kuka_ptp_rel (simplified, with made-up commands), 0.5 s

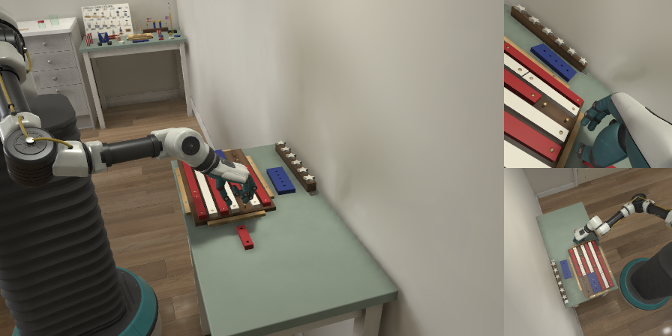R joints -8 61 94 45 -45 23, 444 -551 67, 6 -1 -100, 97 -22 6, 26, tips 15 26 124, 23 67 125, 6 67 125, -10 40 66, -22 39 59. Torso joints 399. Base. Camera 51 -1358 663, 42 76 -49, 87 -50 -4

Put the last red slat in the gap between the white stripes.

PTP_REL {A1 -0.57, A2 2.89, A3 -12.47, A4 13.94, A5 9.64, A6 -14.63}
GRIP(25.8)
